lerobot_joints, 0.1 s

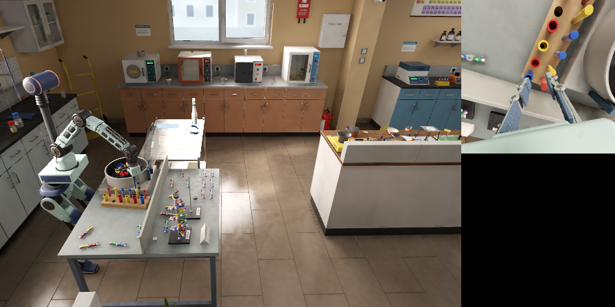R joints 19 39 1 89 -1 52 -52, 554 -171 163, 0 1 -100, -56 83 1, 40. Torso joints 341. Base. Camera 1115 -1753 1351, 4 86 -51, 100 -4 1
{"j1.pos": 19.2, "j2.pos": 39.5, "j3.pos": 1.4, "j4.pos": 88.5, "j5.pos": -0.7, "j6.pos": 52.2, "j7.pos": -51.6, "grip.pos": 29, "t1.pos": 340.5, "forward.pos": 0.0, "left.pos": 0.0, "turn_left.pos": 0.0}

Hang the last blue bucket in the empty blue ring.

{"j1.pos": 20.2, "j2.pos": 45.9, "j3.pos": 1.3, "j4.pos": 83.0, "j5.pos": -0.9, "j6.pos": 50.6, "j7.pos": -52.6, "grip.pos": 29, "t1.pos": 340.6, "forward.pos": 0.1, "left.pos": 0.0, "turn_left.pos": 0.0}
